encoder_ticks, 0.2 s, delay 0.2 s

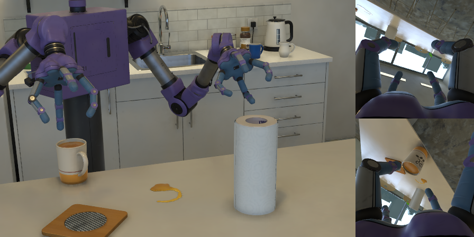R joints 27 58 132 110 -148 22, 527 -431 1200, 54 -24 -81, 39 92 0, 102, tips 0 -61 178, 146 0 157, 0 61 179, -146 0 157. L joints 20 21 122 68 -86 -3, 677 201 1186, 80 -46 -37, -14 46 -87, 120, tips 0 70 178, 70 0 179, 0 -70 179, -70 0 179. Camera 1782 -1286 1633, -67 69 -29, 72 69 -2
2355,2711,3553,3296,359,2297,102,0,-61,178,146,0,157,0,61,179,-146,0,157,2279,2283,3441,2827,1065,2014,120,0,70,178,70,0,179,0,-70,179,-70,0,179

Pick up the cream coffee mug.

2352,2716,3551,3288,373,2286,102,0,-61,179,146,0,157,0,61,179,-146,0,157,2306,2255,3420,2839,1014,2044,120,0,70,178,70,0,179,0,-70,179,-70,0,179
